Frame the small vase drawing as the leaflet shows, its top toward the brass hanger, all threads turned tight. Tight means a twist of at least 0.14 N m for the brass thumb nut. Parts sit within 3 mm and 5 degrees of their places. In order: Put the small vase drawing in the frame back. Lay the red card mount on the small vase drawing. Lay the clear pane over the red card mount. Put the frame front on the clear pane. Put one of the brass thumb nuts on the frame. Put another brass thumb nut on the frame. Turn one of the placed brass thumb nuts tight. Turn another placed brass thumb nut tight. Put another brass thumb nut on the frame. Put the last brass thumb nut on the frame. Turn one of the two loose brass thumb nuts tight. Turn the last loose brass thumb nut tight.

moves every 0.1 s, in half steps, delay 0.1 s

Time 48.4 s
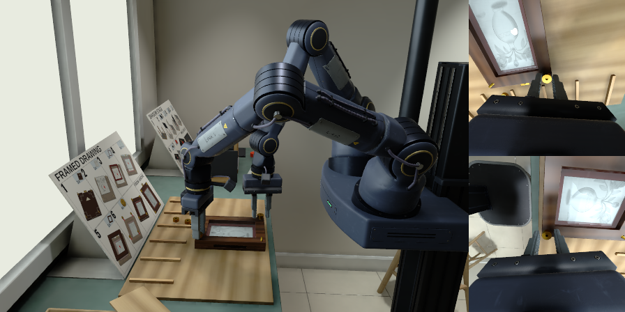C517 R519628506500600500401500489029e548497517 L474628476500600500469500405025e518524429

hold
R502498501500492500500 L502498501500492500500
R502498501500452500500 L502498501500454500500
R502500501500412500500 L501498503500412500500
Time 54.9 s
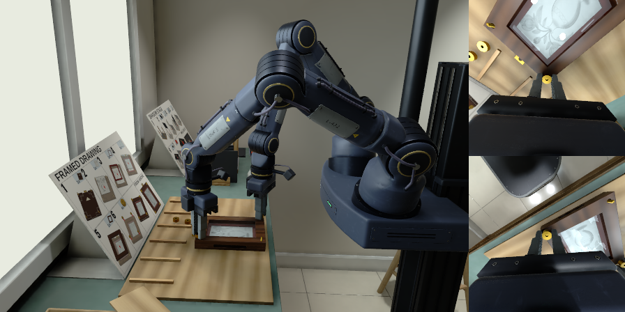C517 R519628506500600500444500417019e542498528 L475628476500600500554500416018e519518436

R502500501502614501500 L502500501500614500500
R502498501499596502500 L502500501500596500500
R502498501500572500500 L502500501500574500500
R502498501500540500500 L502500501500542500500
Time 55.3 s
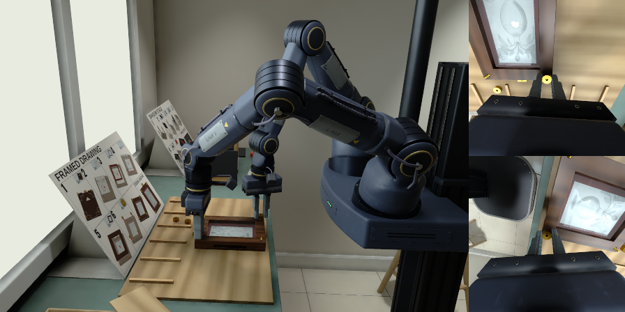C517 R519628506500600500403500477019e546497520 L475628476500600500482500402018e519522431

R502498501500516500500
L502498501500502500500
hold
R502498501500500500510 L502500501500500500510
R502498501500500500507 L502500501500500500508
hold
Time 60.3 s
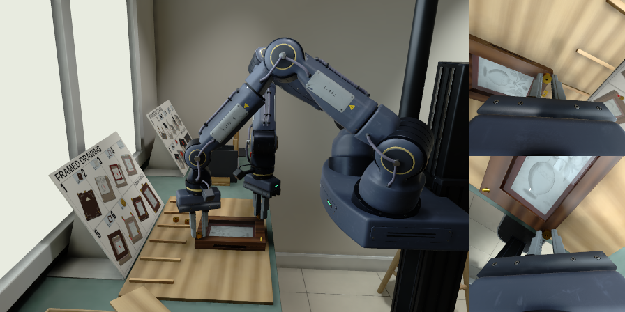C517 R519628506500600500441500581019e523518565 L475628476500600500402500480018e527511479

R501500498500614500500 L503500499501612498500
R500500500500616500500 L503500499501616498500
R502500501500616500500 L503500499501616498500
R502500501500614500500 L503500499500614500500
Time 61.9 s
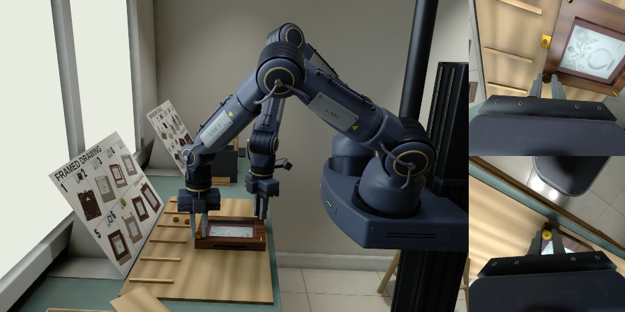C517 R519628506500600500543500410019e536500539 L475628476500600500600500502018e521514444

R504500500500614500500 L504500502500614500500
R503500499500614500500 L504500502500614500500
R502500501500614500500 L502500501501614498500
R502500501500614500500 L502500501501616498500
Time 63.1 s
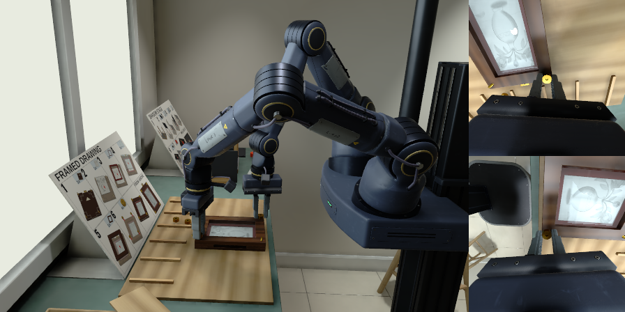C517 R519628506500600500401500490019e546497519 L475628476500600500469500405018e518524429

R500500500500498500510 L502500501500500500510
R500500500500498500507 L502500501500500500508
hold
L502498501
hold
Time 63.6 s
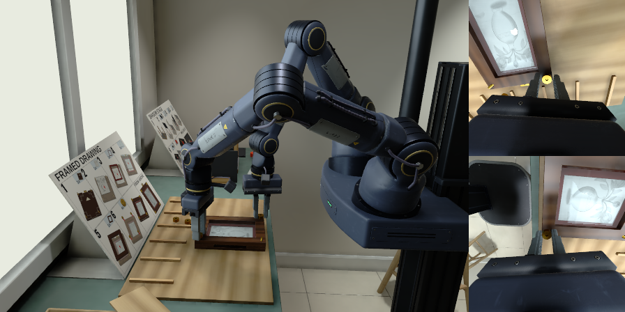C517 R519628506500600500401500490020e546497519 L475628476500600500469500405026e518524429

hold
R504498502500492500500 L504498502500492500500
R504498502500454500500 L502498501500454500500
R502498501500410500500 L502498501500410500500e500490513
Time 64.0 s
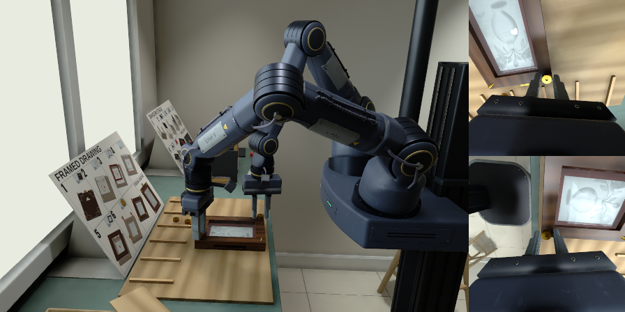C517 R519628506500600500401500487026e546497519 L475628476500600500471500404026e518524429

R502498501500388500500 L502498501500388500500
R502498501500386500500 L502500501500386500500
R502500501500386500500 L502498501500384500500
R502500501500384500500 L502498501500384500500
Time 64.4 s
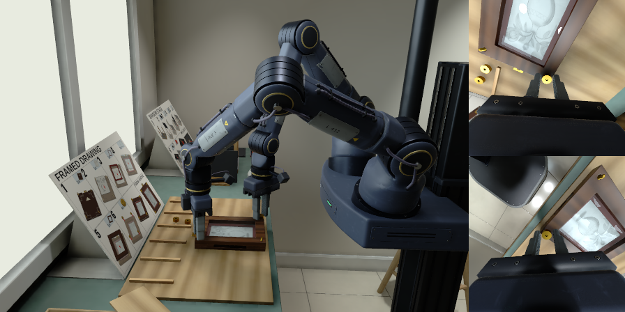C517 R519628506500600500433500425026e543497525 L475628476500600500541500409026e519521433

R502498501500386500500e472510547 L502498501500386500500
R502498501500386500500 L502498501498386499500
R502500501500386500500 L502498501498384499500
R502500501500386500500 L502498501500384500500
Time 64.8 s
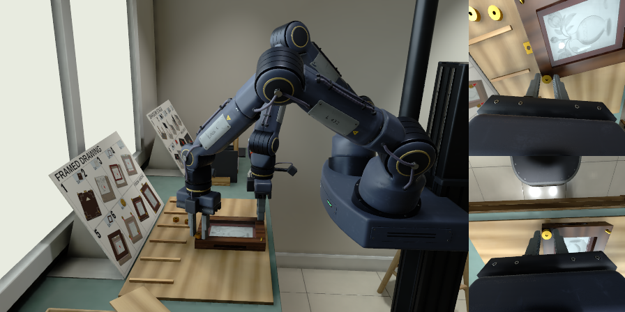C517 R519628506500600500511500401026e538499534 L475628476500600500595500469026e520516440

R502498501500386500500 L502498501500386500500
R502498501500382500500 L502498501500382500500
R502500501500384500500 L502498501500384500500
R502500501500386500500 L503498499500386500500
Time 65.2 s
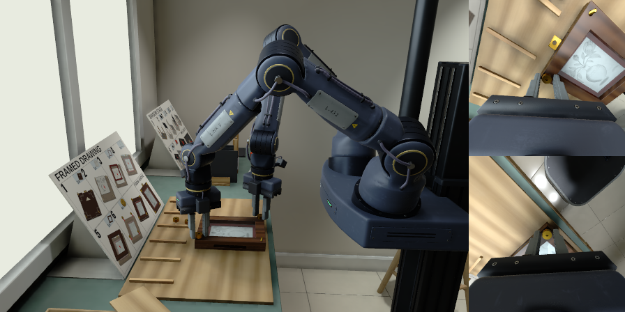C517 R519628506500600500581500441026e533502543 L475628476500600500587500550026e521513447

R502500501500384500500 L503498499498384499500
R502500501500386500500 L502500501498386499500
R503500499500386500500 L502498501500386500500
R503498499500384500500 L502498501500382500500
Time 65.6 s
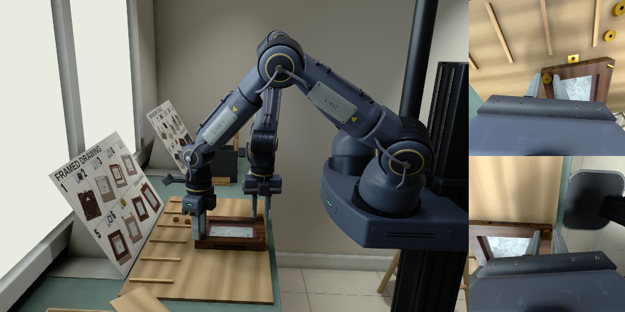C517 R519628506500600500598500519026e529506551 L475628476500600500522500597026e522510456

R502498501500386500500 L502498501500384500500
R502500501500386500500 L502500501500386500500
R502500501500386500500e485530530 L503500499500386500500
R503498499500382500500 L503498499500384500500
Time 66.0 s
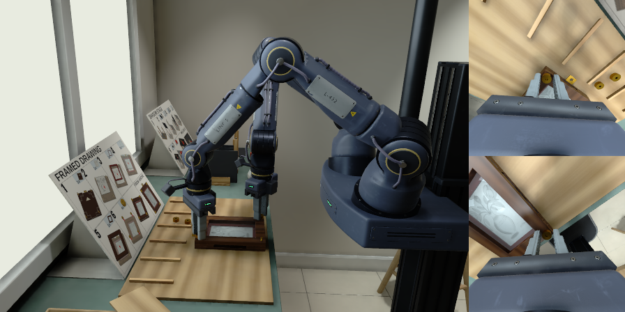C517 R519628506500600500552500585026e526511557 L475628476500600500443500582026e524509464

R502498501500382500500 L502498501500384500500
R503500499500382500500 L502498501500384500500
R500500500500384500500 L500498500500384500500
R501500498499390502500 L501500498500390500500
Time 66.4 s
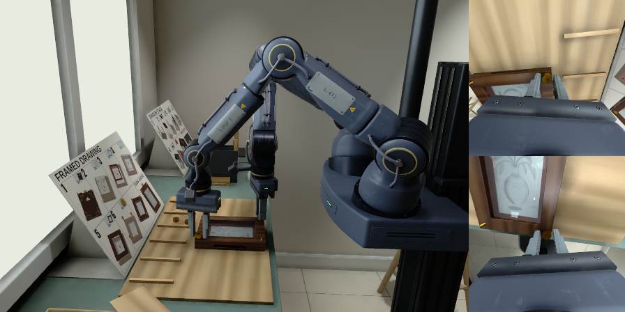C517 R519628506500600500471500596026e524516563 L475628476500600500401500512026e526510473

R502500501500422500500 L503498499499422502500
R503498499500454500500 L503498499500456500500
R502498501500482500500 L502498501500482500500
hold
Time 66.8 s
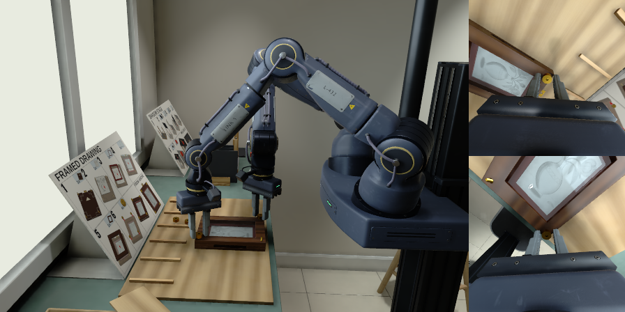C517 R519628506500600500423500564026e523519565 L475628476500600500410500456026e528511480

hold
R503498499500500500474 L501498498500502500474
hold
hold
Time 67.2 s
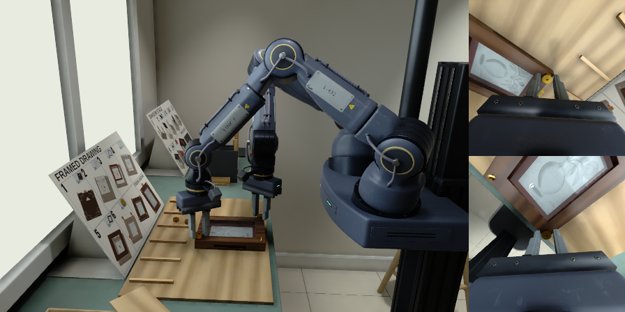C517 R519628506500600500422500562026e523519565 L475628476500600500411500454026e528511480

hold
hold
hold
R502500501500506500500e497508505 L502500501499504502500
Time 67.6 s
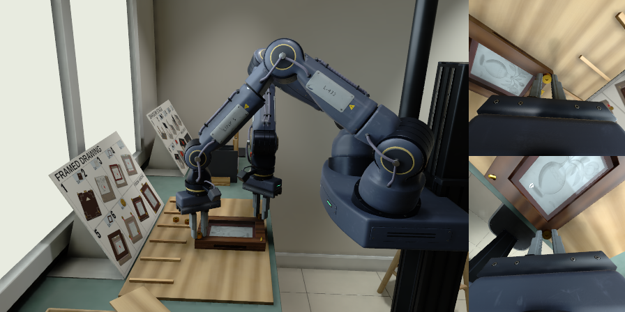C517 R519628506500600500422500562019e523519565 L475628476500600500411500454018e528511480

R502500501500528500500 L502500501499526502500
R502500501500556500500 L502500501500554500500
R500500500500584500500 L503500499500584500500
R500500500500606500500 L503500499500606500500
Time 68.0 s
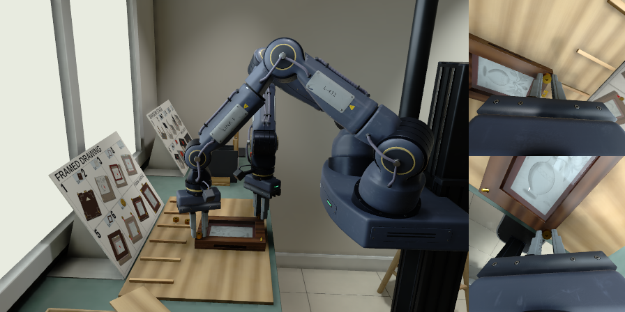C517 R519628506500600500442500581019e523519565 L475628476500600500402500479018e527511478

R500500500500612500500 L503500499500614500500
R500500500500618500500 L503500499500618500500
R500500500500618500500e508482479 L502500501500616500500
R502500501500616500500 L502500501500614500500
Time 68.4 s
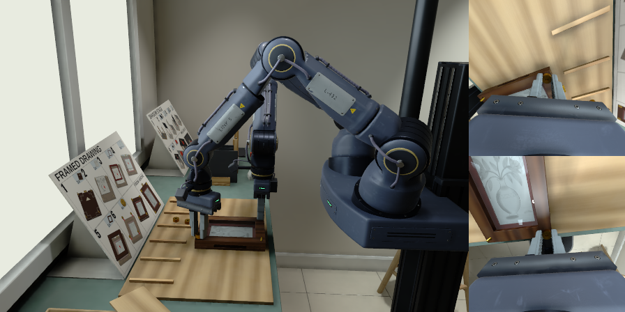C517 R519628506500600500518500598019e525514560 L475628476500600500418500557018e525509470

R502500501500616500500 L502500501500616500500
R502500501502618501500 L502500501500618500500
R502500501502618501500 L502500501500616500500
R502500501500614500500 L502500501500614500500
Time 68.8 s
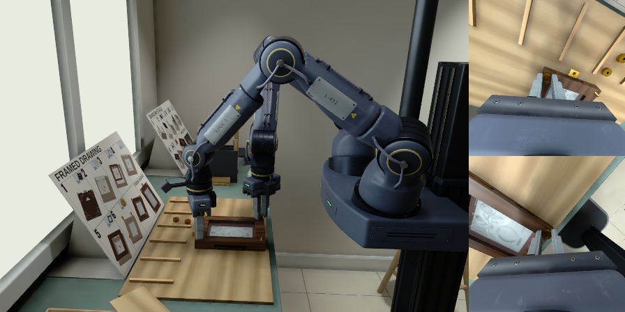C517 R519628506500600500585500552019e527509555 L475628476500600500487500599018e523510460

R502500501500616500500e512482470 L502500501500616500500
R502500501500614500500 L502500501500614500500
R502500501502618501500 L502500501500618500500
R502500501502616501500 L502500501500616500500
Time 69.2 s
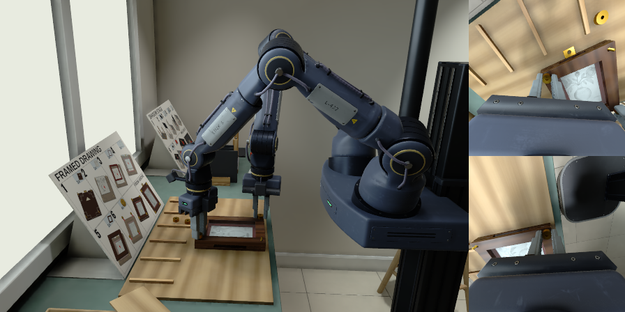C517 R519628506500600500596500472019e530505548 L475628476500600500565500576018e522511452

R502500501500614500500 L502500501500614500500
R502500501500616500500 L502500501500616500500
R502500501500618500500 L502500501500618500500
R502500501500614500500 L502500501500614500500
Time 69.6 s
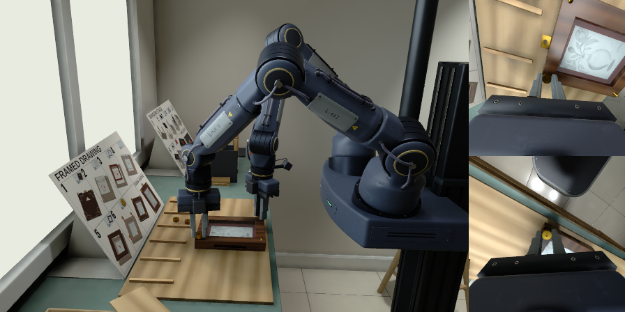C517 R519628506500600500543500410019e535501539 L475628476500600500600500503018e520514444

R502500501500614500500 L502500501500614500500
R502500501500614500500 L502500501500616500500
R502500501500616500500e520496465 L502500501500616500500
R502500501500614500500 L502500501500614500500
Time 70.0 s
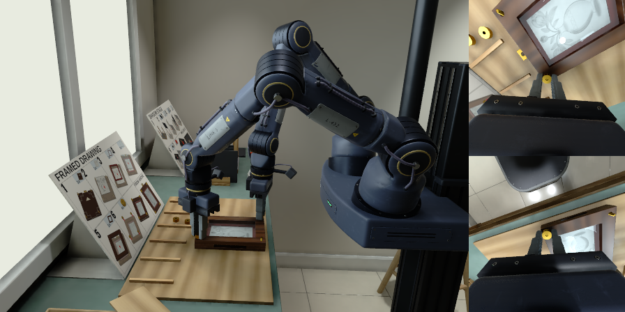C517 R519628506500600500463500407019e540498531 L475628476500600500570500428018e519518437

R502500501502616501500 L502500501500616500500
R502500501502612501500 L502500501500614500500
R502500501500594500500 L502500501500596500500
R502500501500576500500 L502498501500576500500
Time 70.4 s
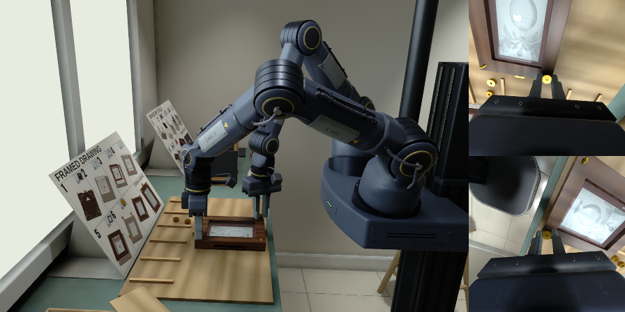C517 R519628506500600500407500463019e544497523 L475628476500600500496500400018e519522431

R502500501500544500500 L502498501500544500500
hold
hold
hold
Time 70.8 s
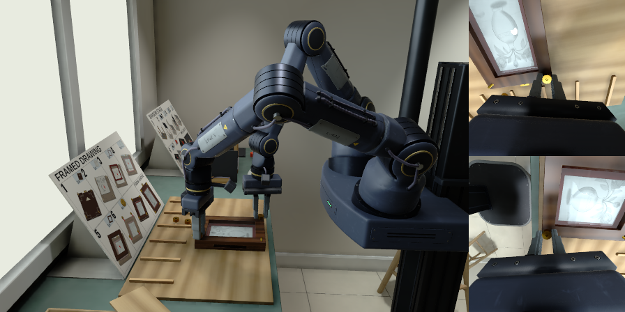C517 R519628506500600500401500489019e546497519 L475628476500600500470500405018e518524429

R502500501500498500510 L502498501500500500510
R502500501500500500507 L502498501500500500508
hold
hold
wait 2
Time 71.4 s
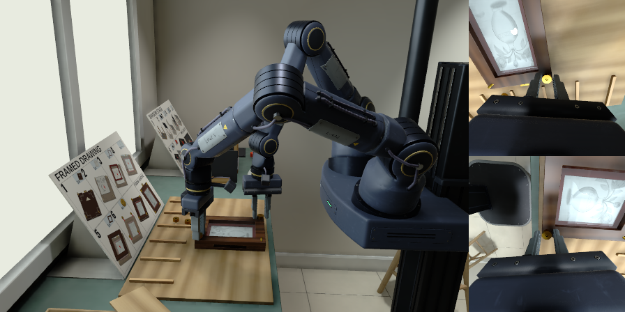C517 R519629506500600500401500489026e546497519 L475628476500600500470500405026e518524429

R502498501500476500500 L504500502500478500500
R502498501500436500500e483500525 L504500502500440500500
R502498501500404500500 L502498501500412500500
R502500501500394500500 L502498501500402500500e501488516
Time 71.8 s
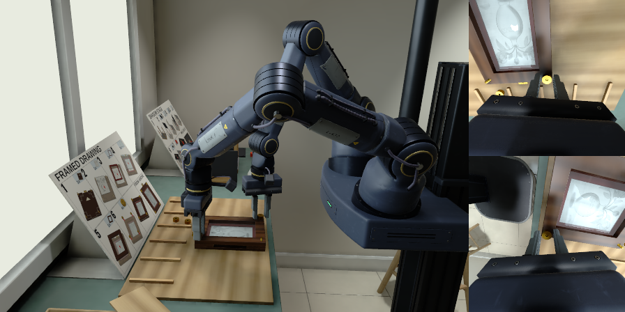C517 R519628506500600500405500470026e545497521 L475628476500600500488500401026e518523430

R502500501500394500500 L502498501500402500500
R502498501500392500500 L503498499500400500500
R502498501500392500500 L502498501500400500500
R502498501500394500500 L502498501500402500500
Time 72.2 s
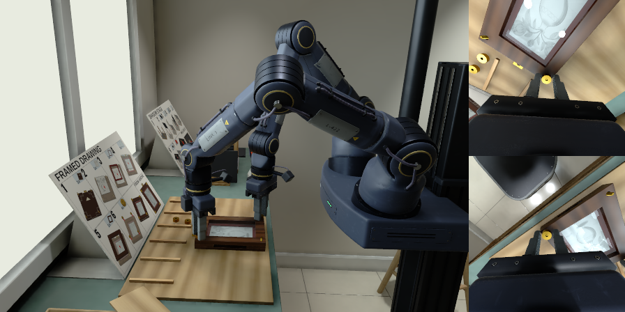C517 R519628506500600500453500412026e541498528 L475628476500600500555500417026e519520434

R502500501500394500500e473512545 L502498501500402500500
R502500501500392500500 L502498501498400499500
R502500501500394500500 L502500501498400499500
R502498501500392500500 L502498501500400500500
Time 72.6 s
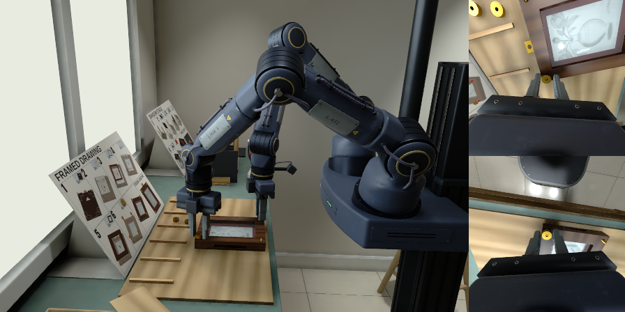C517 R519628506500600500527500404026e536500537 L475628476500600500596500473026e520516440

R502498501500394500500 L502498501500402500500
R502498501500394500500 L502498501500402500500
R502500501500394500500 L502498501500400500500
R502500501500394500500 L502498501500402500500
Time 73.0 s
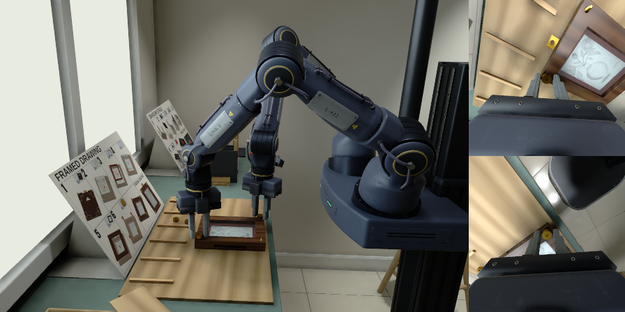C517 R519628506500600500587500451026e532503545 L475628476500600500590500543026e521513446

R502500501500392500500 L502498501500400500500
R502500501500394500500 L502498501500402500500
R503500499500392500500 L503498499500400500500
R503498499500392500500 L503498499500402500500
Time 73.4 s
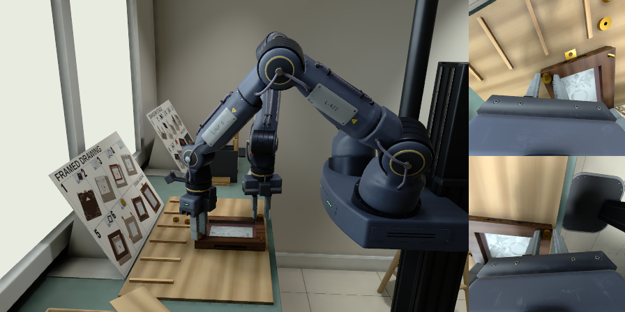C517 R519628506500600500597500525026e529507552 L475628476500600500540500592026e522511453

R503498499500392500500 L502500501500400500500
R502500501500394500500 L502500501500402500500
R502500501500394500500 L500498500500404500500
R500498500500392500500e486528529 L501498498500400500500
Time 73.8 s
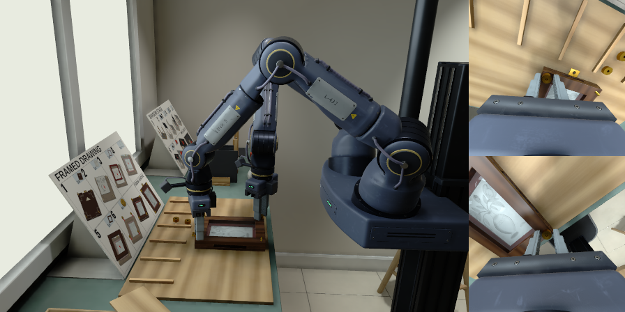C517 R519628506500600500553500585026e526512558 L475628476500600500471500596026e523510461

R501498498500394500500 L502498501500402500500
R502500501500392500500 L502498501500400500500
R502500501499410502500 L503498499500418500500
R503500499500440500500 L503498499500446500500
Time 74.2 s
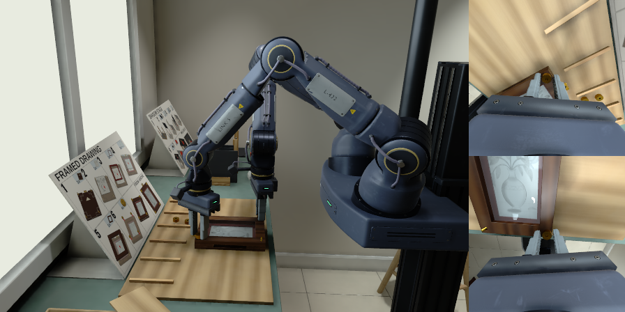C517 R519628506500600500479500598026e524516563 L475628476500600500416500554026e525509468

R503498499500470500500 L503500499500474500500
hold
hold
hold
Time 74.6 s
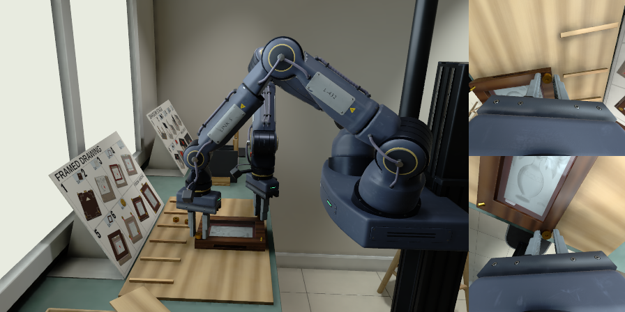C517 R519628506500600500451500587026e523518564 L475628476500600500405500530026e526510471

R502500501500500500474 L502498501500500500474
hold
hold
hold
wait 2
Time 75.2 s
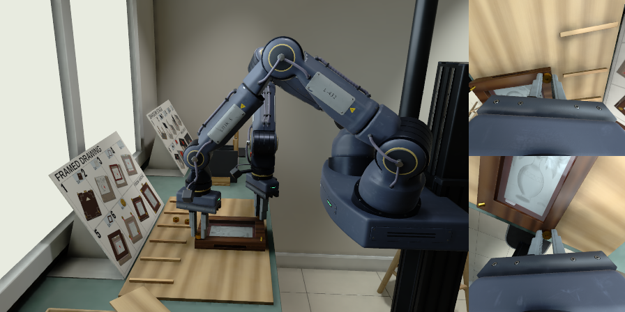C517 R519628506500600500451500587018e523518564 L475628476500600500405500530018e526510471

R503498499500514500500 L501498498500514500500
R503498499500536500500 L501498498500536500500
R503498499500562500500 L501498498500562500500
R502498501500582500500e505490489 L503498499500584500500
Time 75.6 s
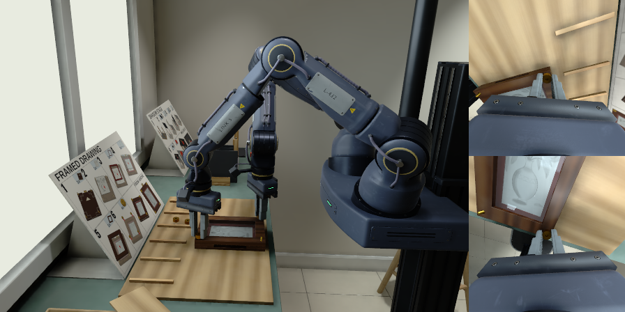C517 R519628506500600500467500594018e523517563 L475628476500600500411500546018e525510470

R502498501500596500500 L503498499500598500500
R502498501500602500500 L503498499500604500500
R502498501500604500500 L500498500500606500500
R503498499500604500500 L500498500500606500500
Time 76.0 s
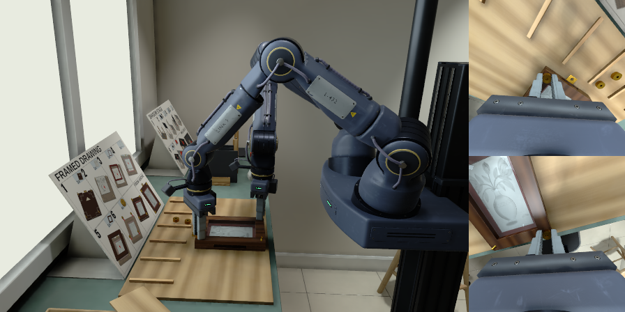C517 R519628506500600500534500594018e525514560 L475628476500600500461500592018e524510463

R503498499500604500500 L500498500500606500500
R502498501500604500500e509484478 L502498501500606500500
R502498501500604500500 L502498501500606500500
R502498501500600500500 L502498501500602500500
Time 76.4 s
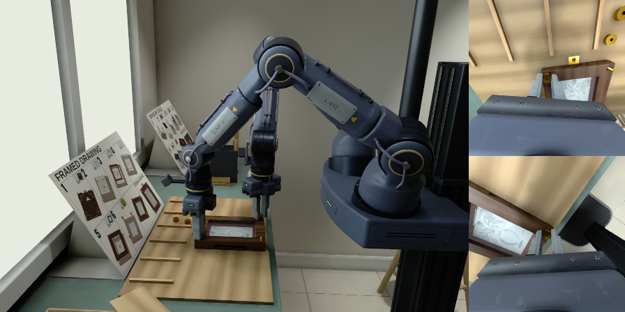C517 R519628506500600500589500546018e527509555 L475628476500600500536500593018e522511455

R502498501500602500500 L503498499502604501500
R502498501500602500500 L503498499502604501500
R502498501500602500500 L502498501500604500500
R503498499500600500500 L502498501500604500500
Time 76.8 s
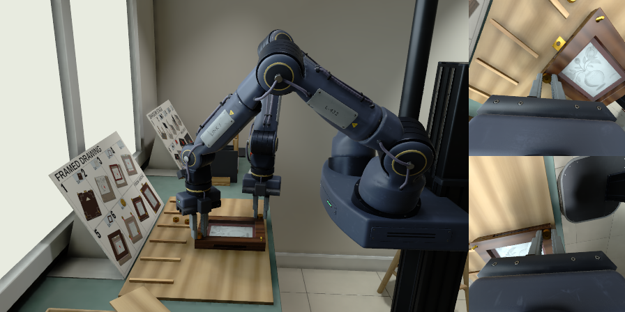C517 R519629506500600500597500474018e530505549 L475628476500600500590500544018e521513447

R503498499500602500500 L502498501500606500500
R502498501500602500500 L502498501500604500500
R502498501500598500500e514490471 L504498502500598500500
R502498501500590500500 L504498500500592500500
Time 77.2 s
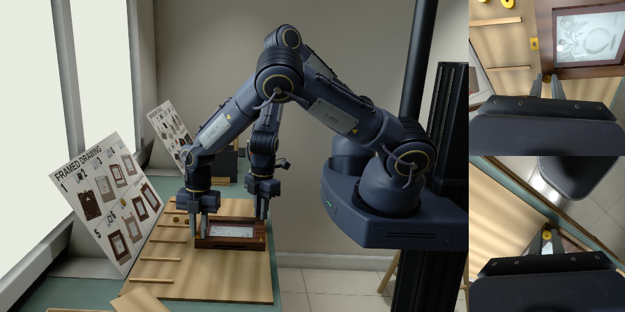C517 R519629506500600500555500416018e534501541 L474628476500600500596500471018e520516441

R502498501500582500500 L504498500500582500500
R500498500500570500500 L504498502500570500500
R499498502500562500500 L504498502500562500500
R499498502500550500500 L504498500500552500500
